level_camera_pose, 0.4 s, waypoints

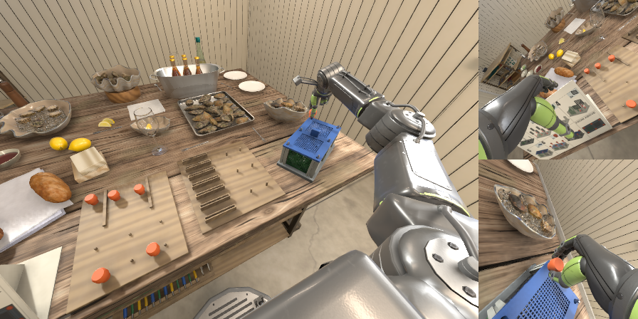R 333 396 700, 9 100 1, 30 -4 95, 23, tips 16 25 124, 25 63 125, 8 63 125, -10 43 56, -22 42 51. L -514 222 47, 0 100 1, 42 1 -91, 96, tips 15 12 123, 21 -106 124, 4 -106 125, -13 -107 122, -28 -104 102. Base. Camera 545, 0 71 71, 100 0 0
R583599425509600501530496595023t500500500i500500500m500500500r500500500l500500500 L372555262500600501542501409096t500500500i500500500m500500500r500500500l500500500 B500500500

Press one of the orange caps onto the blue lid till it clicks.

R583598425509600500530497595008t503534487i497486495m498482491r500499500
